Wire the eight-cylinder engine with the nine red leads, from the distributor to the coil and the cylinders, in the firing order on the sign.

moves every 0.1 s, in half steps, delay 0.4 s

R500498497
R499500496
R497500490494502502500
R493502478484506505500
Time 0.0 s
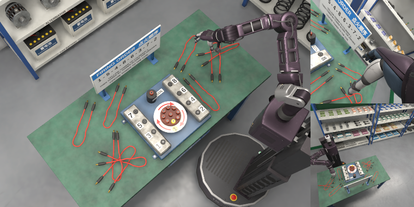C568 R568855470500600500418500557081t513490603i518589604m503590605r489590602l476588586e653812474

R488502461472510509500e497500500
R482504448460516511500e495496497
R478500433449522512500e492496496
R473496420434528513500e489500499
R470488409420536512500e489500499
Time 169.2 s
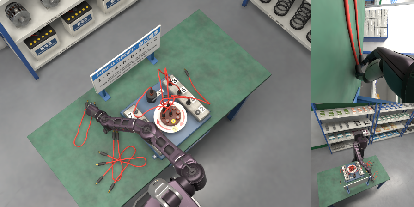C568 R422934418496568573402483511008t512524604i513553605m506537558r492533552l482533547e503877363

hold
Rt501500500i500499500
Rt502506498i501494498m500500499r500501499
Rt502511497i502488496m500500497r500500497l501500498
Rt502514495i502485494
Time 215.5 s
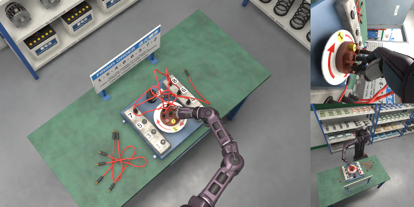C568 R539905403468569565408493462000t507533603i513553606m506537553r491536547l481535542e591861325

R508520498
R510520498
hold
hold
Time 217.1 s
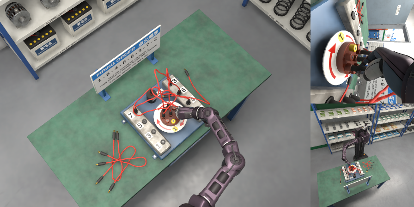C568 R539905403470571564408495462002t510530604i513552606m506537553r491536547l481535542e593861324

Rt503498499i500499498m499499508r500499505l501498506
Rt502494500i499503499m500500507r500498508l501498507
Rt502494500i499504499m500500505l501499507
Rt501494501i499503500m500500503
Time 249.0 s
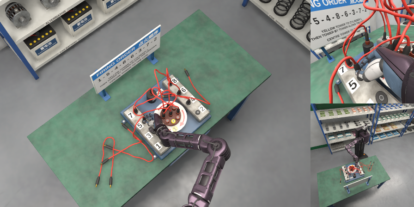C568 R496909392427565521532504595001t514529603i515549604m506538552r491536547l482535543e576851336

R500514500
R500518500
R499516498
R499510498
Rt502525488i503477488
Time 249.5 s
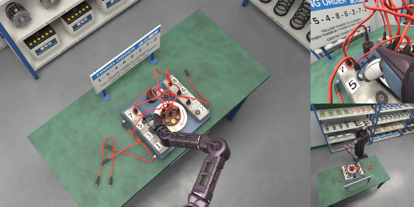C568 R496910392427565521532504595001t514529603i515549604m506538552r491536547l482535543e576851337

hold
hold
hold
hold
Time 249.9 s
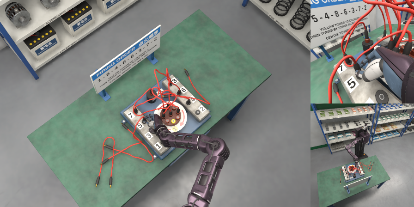C568 R496912392427565522532504595001t515529603i515549604m506538552r491536547l482535543e575852337

hold
R500504500497500493500i503478489
R500508500496500486500t502523489i503479490
R499514498496500486500
R498518496496500491500t502522490i503481491
R497524495
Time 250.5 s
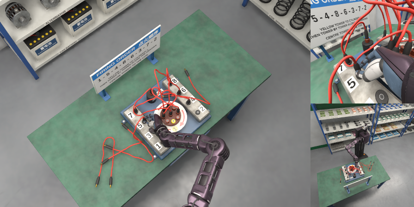C568 R496912392427565522532504595001t515529603i515549604m506538552r491536547l482535543e575852337

R497530495t501521491
R496528495
hold
Rt499520492
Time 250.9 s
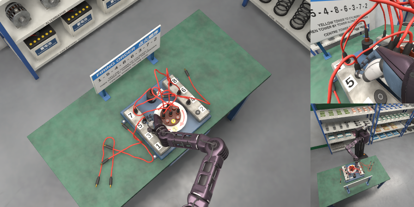C568 R496913392431570520532504595001t515529603i514549604m506538552r491536547l482535543e573852338

hold
hold
hold
R497510497
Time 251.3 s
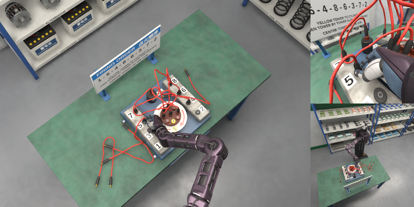C568 R496915392431570521532504595001t517530603i515549604m506538552r491536547l482535543e573852338

R497502499
R497494499
R497490499
R497490499
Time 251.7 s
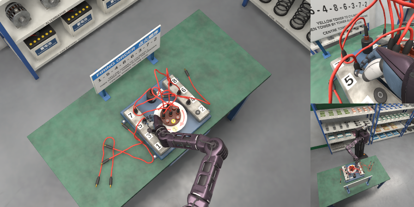C568 R496915392431570521532504595001t517529604i515549604m506538552r491536547l482535543e573852338

Rt501517493i502485494
Rt502515494i502488495
Rt502518493i502485494
Rt503520492i503483493
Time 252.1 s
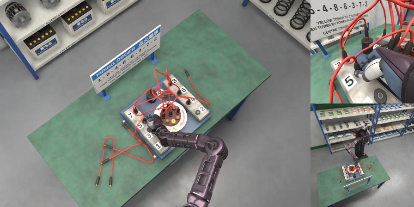C568 R496914392432571519532505595002t514529604i514549604m506538552r491536547l482535543e574852338

R499496498502500499500t501510497i501491497
Rt500499500i499500500
Rt500497500i495502500
Ri499502500
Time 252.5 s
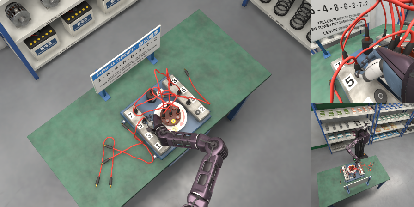C568 R496914392432571519532505595002t514529604i514549604m506538552r491536547l482535543e574852338

Ri499501500
hold
R511488495i499499499
R528470489500498500500
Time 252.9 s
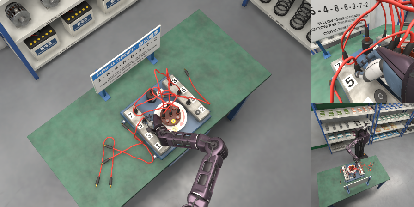C568 R496913392432571520532504595005t513527604i515552605m506538552r491536547l482535543e573852338

R543448478500494500500t500498500m500499502r500500501l500500501
R552432465499492498500i499502501m500499505r500499503l500499503
R540422444500486496500t499494500i499506501m500500506l501497504e577490447
R512422417499476494500t499495501i499506501r500498505l500499503e565496450
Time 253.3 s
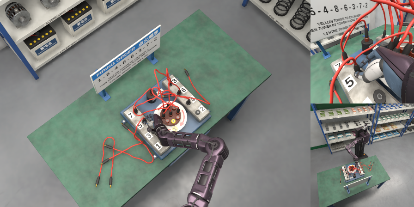C568 R498911391432571520532504595006t514526604i514551604m506538552r491536547l482535543e576851336

R480430395500468491500i500505500m500500502r500500503
R457440383499464489500m500500502r500500503l500500501
R436456380501460488500i500501500r500500503l501500502
R418474384501456488500m500500504r500500502
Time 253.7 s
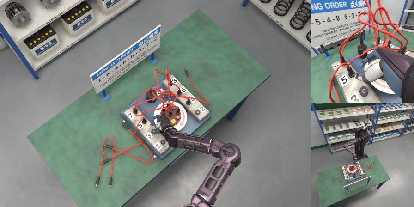C568 R506898382432572514523503597012t513521604i513556605m506537558r491534550l482533546e590849328

R399500401501456488500r500500502
R383526424501458488500m499500502l500500501
R372550447503460488500l500500501
R370566467504464489500
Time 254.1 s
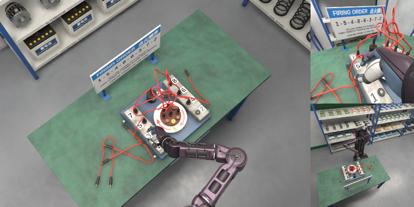C568 R496889359436577498499502600015t513520605i513559605m506537560r491534554l482533548e591848327

R374576479503468492500e369512550
R376580484504470494500e369516536
R387582488504472494500
R407586490505476496500
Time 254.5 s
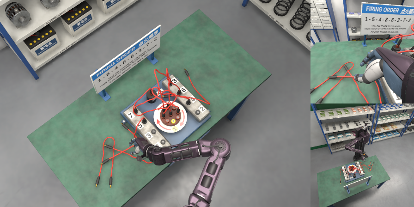C568 R473896347445582484473501596015t513520605i513558605m505537562r491534555l482533549e570850339

R437582492505482496500
R467574495504488498500
R488554497502492499500
R499528498
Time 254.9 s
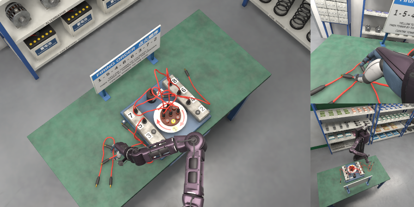C568 R452912345453585475456501590015t513520605i513558605m505537562r491534555l482533549e547854344

hold
hold
R493510494
R485522491499498503500
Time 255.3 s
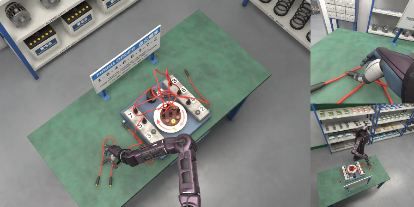C568 R448923344455585474450500586015t513520605i513558605m505537562r491534555l482533549e541859344

R482534491
R488536492t500502499l501499501
R496532495t500507498i500496499l501499500
R502524499501500502500t500502500i500498500l500500501
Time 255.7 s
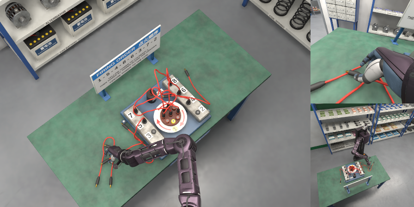C568 R447925343455585473449500586015t513520605i513558605m505537562r491534555l482533549e539861343

R504514500t500504499i500496499l500500499
Rt501508498i501492498m500500497r500500498l500500498
Rt500498500i500501500m501500500r500499500l501500500
Rt500501500i500499500
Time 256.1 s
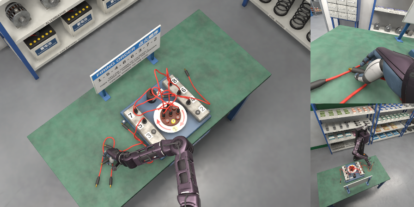C568 R445931343454585473449500586010t513524604i513556605m505537562r491534555l482533550e538865342

Rt500506499i500494499m500500499r500500498l500500499
Rt501512497i502488497m500500497l500500498
Rt501511497
Rt501511497i502489497m500500497r500500498l501501498
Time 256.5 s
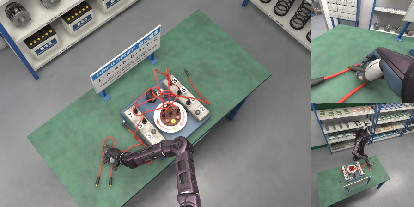C568 R446932343454584473449500586008t513525603i513555604m506537562r491534555l482533549e538866342

Rm500500497r500500498
Rr500500498l501500498
Rt501512496i501488496m500500497r500500498l500500498
R499484498499498498500t502519492i502481492r500500498e497482503
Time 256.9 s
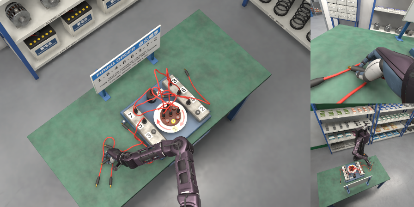C568 R446932343454584473449500586003t513528603i514551604m506537558r491534552l482533547e538866342

R499458498502494495500t502517493i502483493m500500498r500500498l500500498e502462508
R507426501507488490500t501510497i502490497m500501498r500501498l500501498e508436512
R520402506511480486500
R541386516515472480500t501511496i502488496
R559382523520464476500t501515495i502485494r500501499l500501500
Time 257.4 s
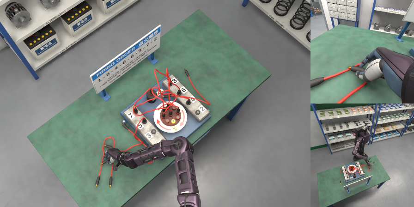C568 R446931343455585472448500586002t513529603i513551604m506537555r492534550l482534545e538863343

R574380527523460474500t502518493i503483493
R580380529525458473500t502520492i504480491
R581382528528458474500t503523490i504478490r500501499
R584384529531458477500t504525488i504476488
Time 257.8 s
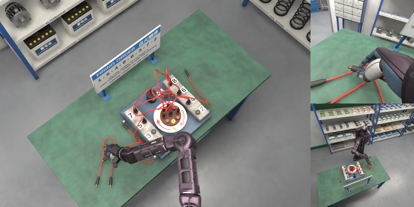C568 R451913345467591474437500578003t513529603i513551605m506538553r492535548l482535543e545847345

R589392531534456478500
R593402534536454479500t504527487i505476488
R597418534539450480500
R600438535543450483500
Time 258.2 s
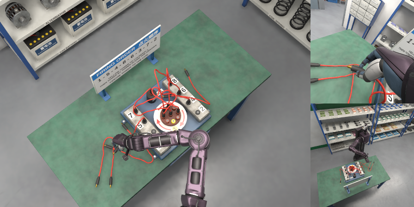C568 R466891352488598484419499558002t512529604i513550604m506538553r492536547l482535543e560838342

R602462535542450487500
R604484535544452491500
R604508535544452495500
R607530536546452499500e577584442
